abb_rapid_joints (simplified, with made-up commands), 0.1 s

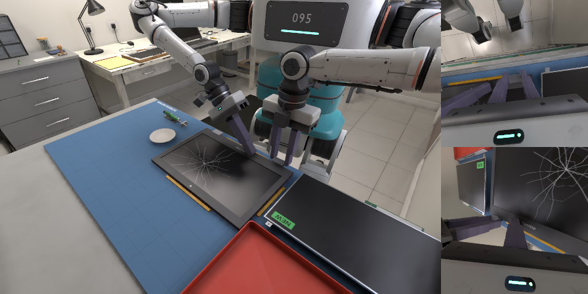R joints 96 50 -123 133 -114 25 -81, 331 -28 32, 11 66 -75, -11 -74 -66, 0. L joints 90 26 -99 123 -95 83 -92, 319 61 37, 0 0 -100, 16 99 0, 34. Torso joints 354. Base. Camera 801 196 443, -65 -46 -61, -56 83 -2
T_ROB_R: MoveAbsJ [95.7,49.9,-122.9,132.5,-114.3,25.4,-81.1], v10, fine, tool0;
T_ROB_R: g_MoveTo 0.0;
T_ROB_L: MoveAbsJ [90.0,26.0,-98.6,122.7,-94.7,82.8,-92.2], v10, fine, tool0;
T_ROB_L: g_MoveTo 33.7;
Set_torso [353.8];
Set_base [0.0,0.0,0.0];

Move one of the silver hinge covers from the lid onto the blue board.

T_ROB_R: MoveAbsJ [98.3,49.7,-122.7,133.4,-110.5,27.7,-81.6], v150, fine, tool0;
T_ROB_L: MoveAbsJ [91.5,25.6,-96.8,120.2,-91.9,84.1,-94.7], v100, fine, tool0;
T_ROB_L: g_MoveTo 0.2;
Set_torso [352.9];
